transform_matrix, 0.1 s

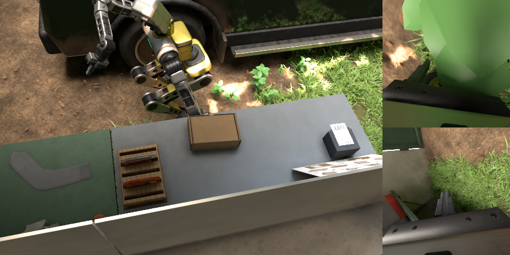R 491 49 734, 67 2 -75, -74 -2 -67, 0. L -174 310 133, -11 -18 -98, 86 48 -19, 76. Base. Camera 469 1304 2146, -23 -44 -87, -92 38 5
right matrix: 0.032 -0.745 0.667 0.491 -0.999 -0.024 0.022 0.049 0.000 -0.667 -0.745 0.734; gripper: 0.000
left matrix: -0.500 0.859 -0.109 -0.174 0.859 0.477 -0.184 0.310 -0.106 -0.186 -0.977 0.133; gripper: 0.076
base: 0.000 0.000 0.000

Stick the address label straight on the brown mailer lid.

right matrix: 0.033 -0.745 0.667 0.491 -0.999 -0.025 0.021 0.051 0.001 -0.667 -0.745 0.734
left matrix: -0.486 0.865 -0.124 -0.170 0.866 0.459 -0.198 0.311 -0.114 -0.203 -0.972 0.131; gripper: 0.075
base: 0.000 0.000 0.025
